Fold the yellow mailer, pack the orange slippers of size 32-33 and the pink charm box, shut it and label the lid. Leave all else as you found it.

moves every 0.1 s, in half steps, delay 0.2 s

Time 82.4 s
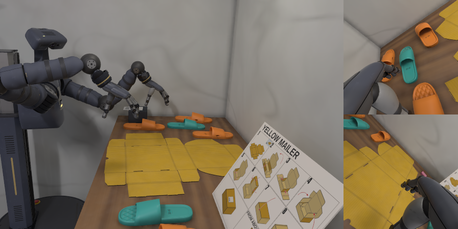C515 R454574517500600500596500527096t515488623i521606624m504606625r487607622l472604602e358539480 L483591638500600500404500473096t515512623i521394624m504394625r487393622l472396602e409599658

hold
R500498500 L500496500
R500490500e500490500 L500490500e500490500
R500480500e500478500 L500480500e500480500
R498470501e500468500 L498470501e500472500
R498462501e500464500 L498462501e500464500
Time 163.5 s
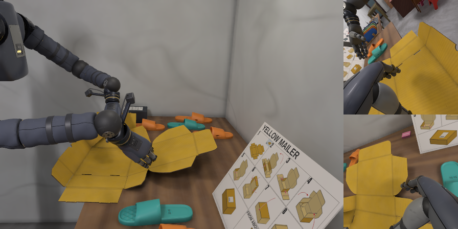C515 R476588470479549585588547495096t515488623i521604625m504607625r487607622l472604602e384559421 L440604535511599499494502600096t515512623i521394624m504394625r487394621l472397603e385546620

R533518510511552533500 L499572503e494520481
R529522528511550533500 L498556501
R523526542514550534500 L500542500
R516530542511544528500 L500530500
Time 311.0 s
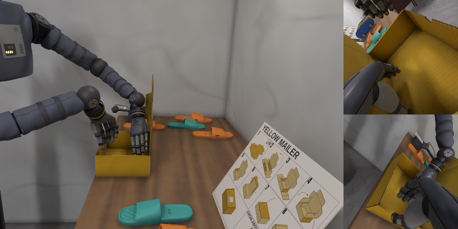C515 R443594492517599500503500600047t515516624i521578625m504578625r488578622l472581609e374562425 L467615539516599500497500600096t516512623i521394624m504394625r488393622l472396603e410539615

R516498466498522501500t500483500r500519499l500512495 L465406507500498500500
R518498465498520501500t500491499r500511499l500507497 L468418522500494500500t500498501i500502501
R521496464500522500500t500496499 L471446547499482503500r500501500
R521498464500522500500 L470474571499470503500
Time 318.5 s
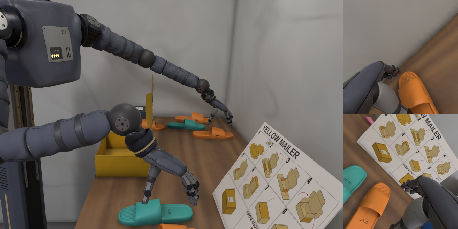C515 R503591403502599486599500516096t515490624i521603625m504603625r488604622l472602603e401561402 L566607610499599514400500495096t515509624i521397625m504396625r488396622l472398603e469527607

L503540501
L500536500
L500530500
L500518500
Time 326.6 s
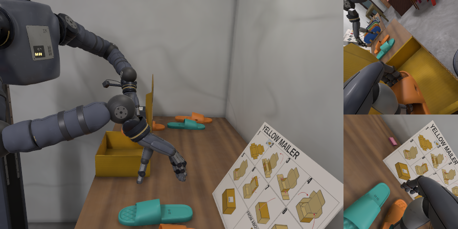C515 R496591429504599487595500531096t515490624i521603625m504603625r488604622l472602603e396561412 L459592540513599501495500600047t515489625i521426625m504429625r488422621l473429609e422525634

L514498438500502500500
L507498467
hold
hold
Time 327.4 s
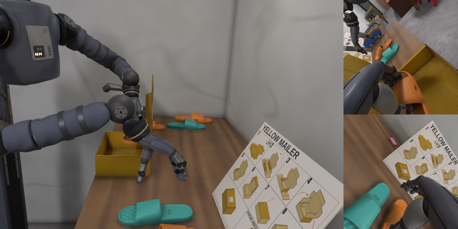C515 R496591429504599487595500531096t515490624i521603625m504603625r488604622l472602603e396561412 L463592520514599500497500600046t515489625i521426625m504429625r488422621l473429609e433538619

L524544503500490500500
L522566504500492500500
L514576501500496500500
L507576501
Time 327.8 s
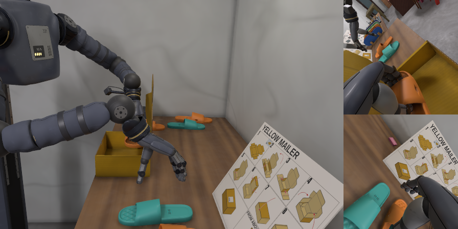C515 R496591429504599487595500531096t515490624i521603625m504603625r488604622l472602603e396561412 L467598520513599501493500600046t515489625i521426625m504429625r488422621l473429609e432541617

L503570501
L500556500
L500540500t501494500i500504500m500504498r500501500
L500520500t500498500i500501500m500502500
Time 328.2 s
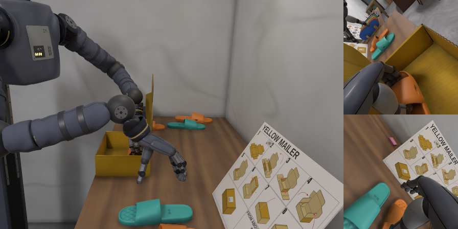C515 R496591429504599487595500531096t515490624i521603625m504603625r488604622l472602603e396561412 L468612520513599501492500600046t515489625i521426625m504429625r488422621l473429609e431545614

L500506500t500501500i500499500m500499500r500499500l500499500
Lt500502500i500498500m500498500r500497500l500497500
Lt500503500i500497500m500497500r500495500l500496500
Lt500504500i500496500m500496500r500495500l500495500
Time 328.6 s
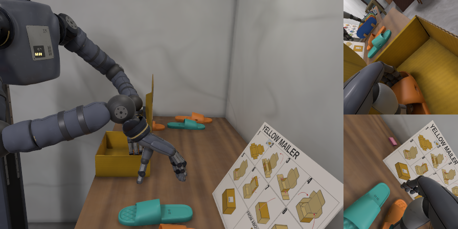C515 R496591429504599487595500531096t515490624i521603625m504603625r488604622l472602603e396561412 L468618520513599501492500600049t516490625i521425625m504428625r488423621l473429609e430547613

Lt500511500i500487500m500482500r500489500l500482500
Lt500516499i500482500m500477500r500483500l500479497
Lt500511500i500484500r500487500
Lt500503500r500493500l500493497
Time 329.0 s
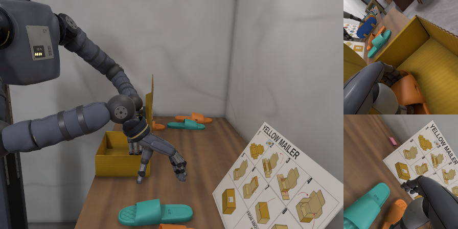C515 R496591429504599487595500531096t515490624i521603625m504603625r488604622l472602603e396561412 L468618520513599501492500600069t515499625i521415625m504415626r488412622l473412610e430547613

hold
hold
Ll499498499
hold
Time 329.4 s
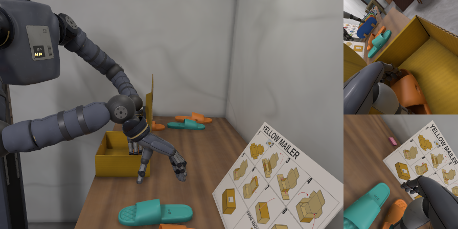C515 R496591429504599487595500531096t515490624i521603625m504603625r488604622l472602603e396561412 L468618520514599501492500600088t516505625i521402625m504402625r488402622l473402606e430547613

hold
R513504477500504500500 L500472500
R528508451500510500500 L498442501
R541512428500516500500 L494420501
R545520419500518500500 L488414507
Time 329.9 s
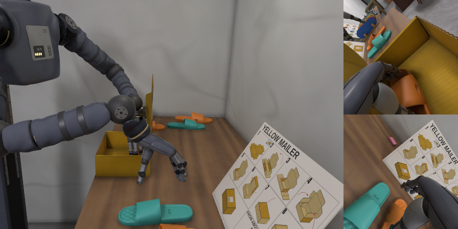C515 R497592427504599487595500530096t515490624i521603625m504603625r488604622l472602603e397561412 L468616520513599501492500600088t516505625i521402625m504402625r488402622l473403606e431546613

R537536430499516498500 L479416528500498500500
R526552452499512498500 L472428554499496503500
R513558477 L473454581500496504500
R503550494 L479478600498494505500
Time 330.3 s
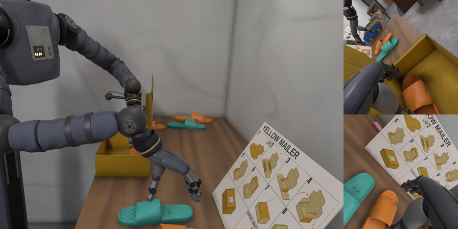C515 R506598410502599487599500517096t515490624i521603625m504603625r488604622l472602603e403557412 L465596524514599501491500600088t516505625i521402625m504402625r488402622l473403606e429536623

R498532501 L486492608499492507500
L487494610499492507500
L487494607499492507500
L487496607499492507500
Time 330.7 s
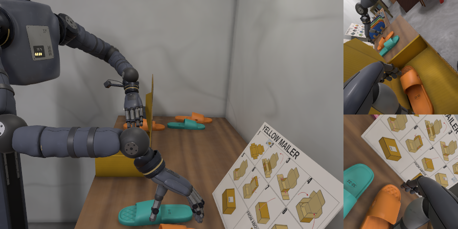C515 R507607408502599487599500516096t515490624i521603625m504603625r488604622l472602603e404558414 L461591543510599501487500599088t516505625i521402625m504402625r488402622l473403606e420525635

L488496609499494507500
L487494610499494507500
L486494608499492507500
L487496602498492505500
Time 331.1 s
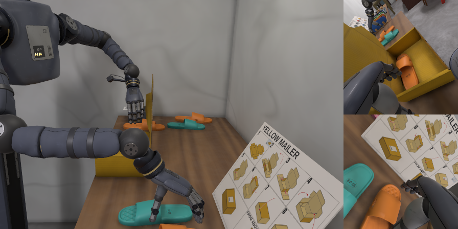C515 R507607408502599486599500516096t515490624i521603625m504603625r488604622l472602603e404558414 L459590566505600501481500598088t516505625i521402625m504402625r488402622l473403606e408507644

L489496585498494505500
L491496564500496504500
L496498534
hold
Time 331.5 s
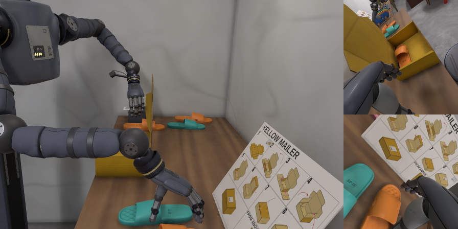C515 R507607408502599486599500516096t515490624i521603625m504603625r488604622l472602603e404558414 L456589588501600500476500597088t516505625i521402625m504402625r488402622l473403606e400493646

hold
hold
hold
hold
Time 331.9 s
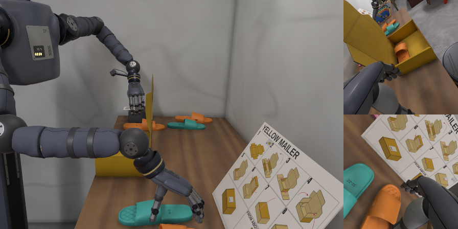C515 R507607408502599486599500516096t515490624i521603625m504603625r488604622l472602603e404558414 L456589592500600500475500597088t516505625i521402625m504402625r488402622l473403606e399491646

L497500499
hold
hold
hold
R502516504
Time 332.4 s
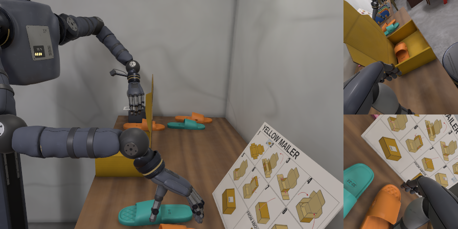C515 R507607408502599486599500516096t515490624i521603625m504603625r488604622l472602603e404558414 L455589592500600500475500597088t516505625i521402625m504402625r488402622l473403606e399491646

R505530504500498500500
R505538504
R503538501
R500538500
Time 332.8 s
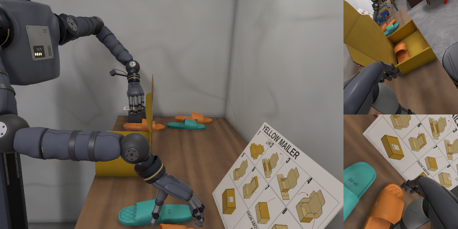C515 R508611409502599486599500517096t515490624i521603625m504603625r488604622l472602603e404558415 L455589592500600500475500597088t516505625i521402625m504402625r488402622l473403606e399491646

R498532501
R498518501
hold
hold
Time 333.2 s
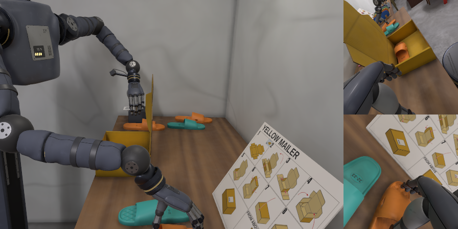C515 R508619409502599487599500517096t515490624i521603625m504603625r488604622l472602603e405559417 L455589592500600500475500597088t516505625i521402625m504402625r488402622l473403606e399491646

Rt500506501i500497500m500496500r500497500l500499500
Rt500514501i500489500m500488500r500489500l500493503
Ri500488500m500488500r500489500l500494503
Rt500510500i500489500m500488500r500489500l500493504
Rt500509499i500489500m500488500r500489500l500487503
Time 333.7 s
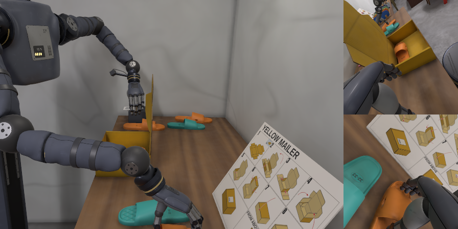C515 R508619409502599486599500517075t515502625i521592625m504592625r488594622l472597606e405559417 L455589592500600500475500597088t516505625i521402625m504402625r488402622l473403606e399491646

Rt500510500i500489500m500488500r500489500l500482503
Rt500511500i500489500m500490500r500489500
Rt500502500i500501500m500501500r500500499l500498500
Rt500508500i500500499r500500499
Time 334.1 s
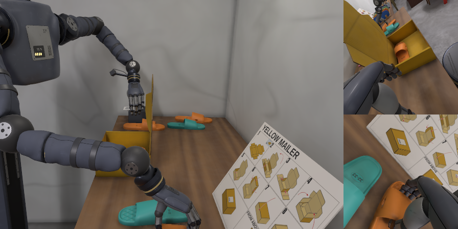C515 R508619409502599486599500517058t515509624i521582626m504582626r488584622l472581609e405559417 L455589592500600500475500597088t516505625i521402625m504402625r488402622l473403606e399491646

Rt499513499i500497499m500500499r500499500
R500496500i500494500m500497499r500498500
R500476500t499511499i500490500m500493499l500497500
R500452500t500510499m500492499l500496500
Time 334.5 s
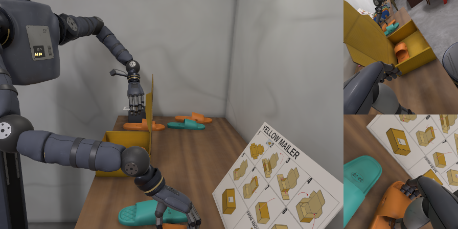C515 R508619409502599486599500517056t516513624i521584625m504583625r488585622l472581609e405559417 L455589592500600500475500597088t516505625i521402625m504402625r488402622l473403606e399491646

R499428503r500497500
R497418506m500495499
R496418509
R494428510
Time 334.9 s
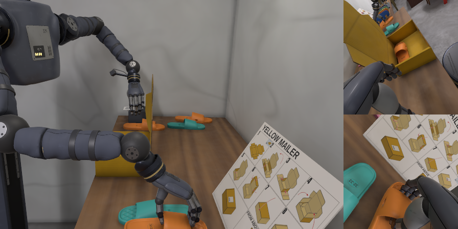C515 R508607409503599486599500517052t515514624i521581625m504581625r488583622l472578609e404558415 L455589592500600500475500597088t516505625i521402625m504402625r488402622l473403606e399491646

R498456508
R499486503r500497500
hold
hold
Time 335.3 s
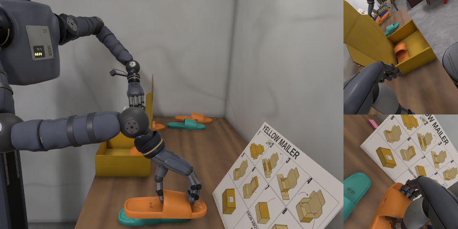C515 R507595411503599486599500516051t515515624i521581626m504580625r488583622l472577609e404557412 L455589592500600500475500597088t516505625i521402625m504402625r488402622l473403606e399491646

hold
R478500519500492500500
R456498540500482500500
R435498556500474500500
R424498566500470500500
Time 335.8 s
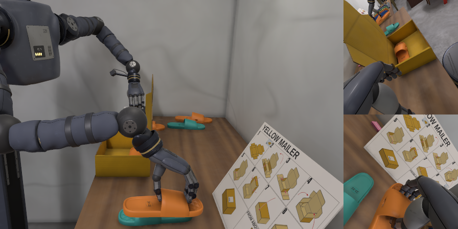C515 R503595415503599486597500523049t515516624i521580626m504580625r487582622l472577609e400558411 L455589592500600500475500597088t516505625i521402625m504402625r488402622l473403606e399491646

R420498571500468500500
R421498572501466502500t499510499i500491499m501493499r501497500l500498500
R422498574501466502500
R426498577501466502500
